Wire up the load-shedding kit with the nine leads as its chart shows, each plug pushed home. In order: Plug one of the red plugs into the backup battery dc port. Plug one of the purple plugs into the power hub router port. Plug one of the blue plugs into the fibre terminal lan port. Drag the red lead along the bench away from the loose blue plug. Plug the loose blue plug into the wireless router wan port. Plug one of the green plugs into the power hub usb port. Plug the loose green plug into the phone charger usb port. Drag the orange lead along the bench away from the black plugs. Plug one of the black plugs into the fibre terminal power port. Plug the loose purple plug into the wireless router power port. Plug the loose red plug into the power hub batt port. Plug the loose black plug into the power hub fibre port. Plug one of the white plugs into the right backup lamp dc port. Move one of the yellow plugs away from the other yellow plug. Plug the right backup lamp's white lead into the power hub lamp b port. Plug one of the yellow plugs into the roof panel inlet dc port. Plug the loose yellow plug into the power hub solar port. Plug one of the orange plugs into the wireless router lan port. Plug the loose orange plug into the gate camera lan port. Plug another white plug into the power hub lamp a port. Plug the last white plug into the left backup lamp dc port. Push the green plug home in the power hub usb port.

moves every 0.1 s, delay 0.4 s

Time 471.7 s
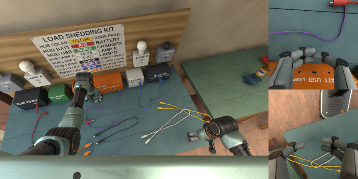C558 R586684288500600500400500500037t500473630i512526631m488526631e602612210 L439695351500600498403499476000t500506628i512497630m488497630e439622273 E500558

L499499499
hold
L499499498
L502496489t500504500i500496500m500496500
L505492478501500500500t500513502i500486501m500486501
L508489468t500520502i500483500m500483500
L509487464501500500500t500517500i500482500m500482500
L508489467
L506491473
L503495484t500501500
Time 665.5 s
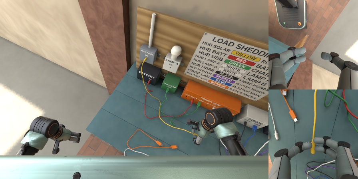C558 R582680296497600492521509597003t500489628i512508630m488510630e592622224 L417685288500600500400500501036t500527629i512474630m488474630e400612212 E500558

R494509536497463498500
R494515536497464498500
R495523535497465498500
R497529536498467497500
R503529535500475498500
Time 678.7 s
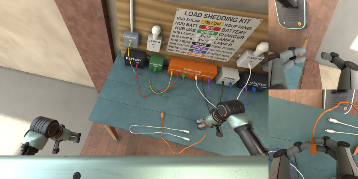C558 R598682303500600498400500500007t500486629i512508629m488513630e607613226 L417685288500600500400500501036t500527629i512474630m488474630e400612212 E500558

R501500500 B511480492
B516472488
B520464484
B524456481
B528450479
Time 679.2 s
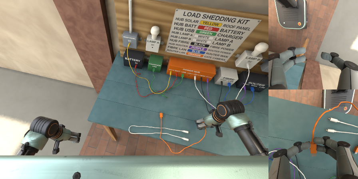C558 R599681304501600498400501501007t500486629i512508629m488513630e609613227 L418685289501600500400501501036t500527629i512474630m488474630e402612213 E500558

R501500500500500501500 B530446477
B532441475
B534438474
R503501500 B534439474
B535437473
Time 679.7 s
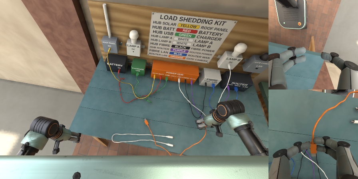C558 R598682303500600498400500501007t500486629i512508629m488513630e607613226 L417685288500600500400500501036t500527629i512474630m488474630e400612212 E500558

B533440474
B532442475
B529447477
B526453480
B523459482
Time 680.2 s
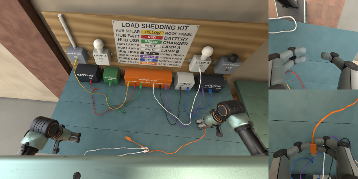C558 R598682303500600498400500501007t500486629i512508629m488513630e607613226 L416685288500600500400500501036t500527629i512474630m488474630e399612211 E500558

B519467486
B514474489
B509483493
hold
hold
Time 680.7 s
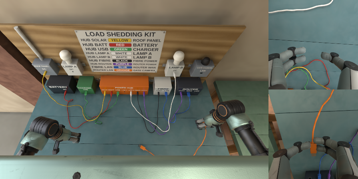C558 R597682303499600498400499501007t500486629i512508629m488513630e607613225 L416684288500600500400500501036t500527629i512474630m488474630e398611211 E500558

hold
hold
hold
hold
hold
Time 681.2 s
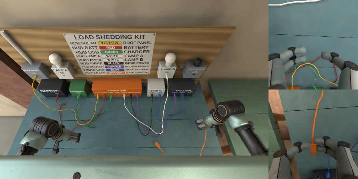C558 R598682303500600498400500501007t500486629i512508629m488513630e607613226 L416685288500600500400500501036t500527629i512474630m488474630e399611212 E500558

hold
hold
hold
R498502512
R497507527
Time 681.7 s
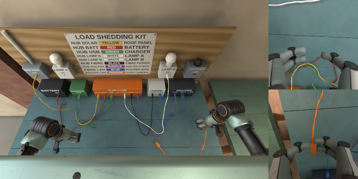C558 R598682303500600498400500501007t500486629i512508629m488513630e607613226 L416685288500600500400500501036t500527629i512474630m488474630e399612212 E500558

R495510542
R493512549
R492513552
R493513549
R495514546
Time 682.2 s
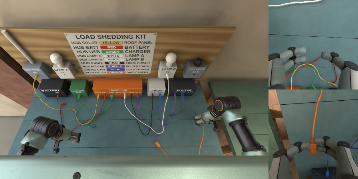C558 R597685313499600498400499501007t500486629i512508629m488513630e600619235 L417685288500600500400500501036t500527629i512474630m488474630e399612212 E500558

R497514540
R499512533
R500509526501500499500
R500505514
hold
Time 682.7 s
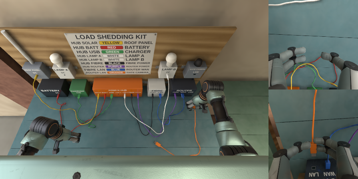C558 R594693338499600497400499501007t500486629i512508629m488513630e585622261 L417685288500600500400500501036t500527629i512474630m488474630e400612211 E500558

hold
hold
hold
hold
hold
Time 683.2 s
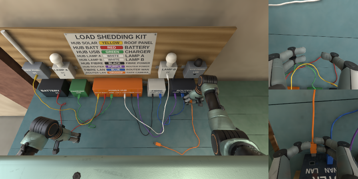C558 R594696345500600498400500501007t500486629i512508629m488513630e582620269 L417685288500600500400500501036t500527629i512474630m488474630e400611211 E500558

R502498505
R504498511501499501500
R504498514
R503498512
R501498508
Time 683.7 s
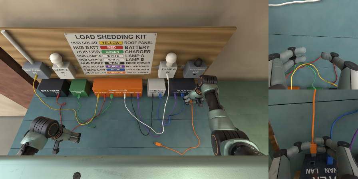C558 R594696346500600498400500501007t500486629i512508629m488513630e582620270 L417685288500600500400500501036t500527629i512474630m488474630e400611211 E500558

R500499504
R500501503
R500501502
R500500503
R499499504
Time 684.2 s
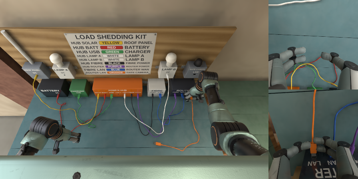C558 R595695352499600499400499500007t500486629i512508629m488513630e582617276 L417685288500600500400500501036t500527629i512474630m488474630e400611211 E500558

R499498506
R500498509
R500498511501499500500
R500497513
R500497514
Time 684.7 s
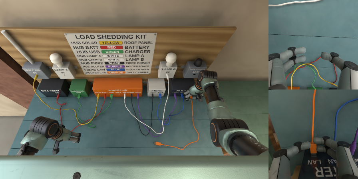C558 R595696354499600499400499500007t500486629i512508629m488513630e582615279 L417685288500600500400500501036t500527629i512474630m488474630e400612212 E500558

R499497516
R499497513
hold
hold
R500498503
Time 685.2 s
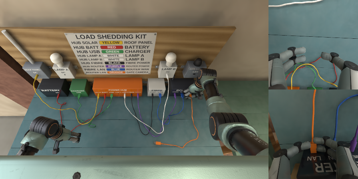C558 R596696357499600498400499499007t500486629i512508629m488513631e581612285 L417685289500600500400500501036t500527629i512474630m488474630e400612213 E500558

R500499497
R500499495t500520486i500484491m500482490
hold
hold
hold
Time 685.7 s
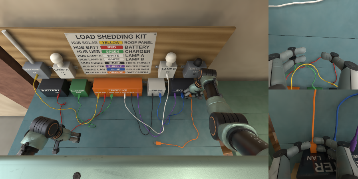C558 R595695356499600500400499499007t500486629i512508629m488513631e581614282 L417685288500600500400500501036t500527629i512474630m488474630e400612212 E500558

hold
hold
Rm500482489
R500499498t500514490i500492494m500489492
R500499497t500499497i500507499m500503497
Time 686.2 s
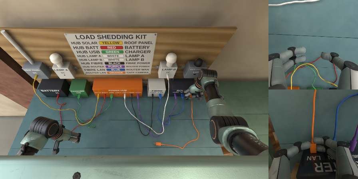C558 R595695355499600500400499499007t500486630i512507630m488512631e581615280 L417685288500600500400500501036t500527629i512474630m488474630e400611211 E500558

R501497496t500489501i500517501m500512500
R501489491t500486502i500517501m500514500
R500481485t500488503i500514502m500514501
R500481471t500495500i500506500m500507500
R500485456500498499500i500502500m500501500
R500492446500492499500t500501499
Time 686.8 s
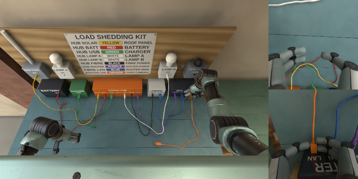C558 R595694354499600499400499499027t500477630i512520630m488521630e582616278 L417685288500600500400500501036t500527629i512474630m488474630e399611211 E500558

R500497443500484500500
R499503445500474500500
R496507447500467500500
R488508449500464501500
R480506451500464501500
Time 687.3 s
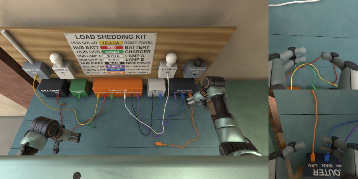C558 R595687333500600500401500487037t500473630i512526631m488527630e589623253 L417685288500600500400500501036t500527629i512474630m488474630e400611212 E500558

R470502453500465500500
R462499456499467500500
R458497460499470500500
R460496464500473500500
R469497471500480500500
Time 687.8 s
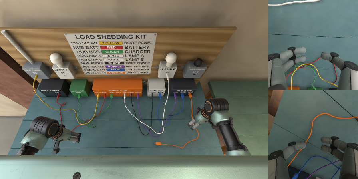C558 R587691306500600501428501431036t500473630i512526631m488526630e590623227 L416685288500600500400500501036t500527629i512474630m488474630e399612212 E500558

R478498479500486500500
R489499490499492500500
hold
hold
R501500500
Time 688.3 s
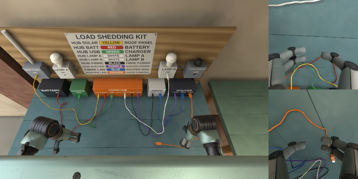C558 R569689290500600501463501407036t500473630i512526631m488526630e573623211 L417685288500600500400500501036t500527629i512474630m488474630e400612212 E500558

B499500501
B495504511
B486510528
R499499498501500500500 B477516545
B470520557
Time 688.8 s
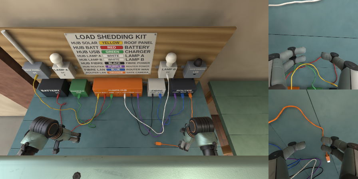C558 R568689289500600500465500406036t500473630i512526631m488526630e571623210 L417685288500600500400500501036t500527629i512474630m488474630e400612212 E500558

B469520560
B470519558
B477515546
B486509527
hold
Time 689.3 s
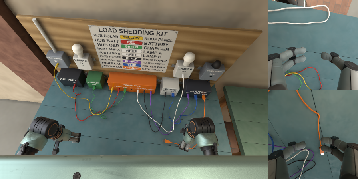C558 R568689289500600500465500406036t500473630i512526631m488526630e572623210 L417685288500600500400500501036t500527629i512474630m488474630e400611211 E500558

hold
hold
hold
hold
hold
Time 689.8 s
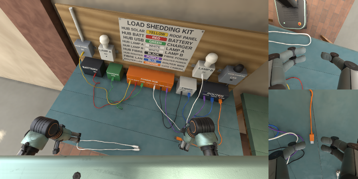C558 R568689290500600500465500406036t500473630i512526631m488526630e572623211 L417685289500600500400500501036t500527629i512474630m488474630e400612213 E500558

hold
hold
hold
hold
R501509500t500503500i500497500m500497500
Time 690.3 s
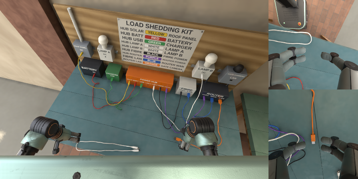C558 R568689289500600500465500406036t500473630i512526631m488526630e572623211 L417685288500600500400500501036t500527629i512474630m488474630e400612212 E500558

R501518500t500505500i500495500m500495500
R502523500m500495500
R502523501t500501499i500498500m500498500
R502521501t500507496i500494497m500494497
R501517500t500499499i500499499m500499499
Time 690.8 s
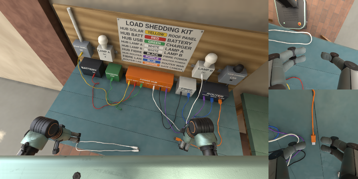C558 R568693289500600500465500406031t500475630i512524630m488524630e571624211 L417685288500600500400500501036t500527629i512474630m488474630e400612212 E500558

R500513499t500505498i500494498m500494498
R500510499t500498502i500502502m500502502
R500506499
hold
Rt500497502i500503502
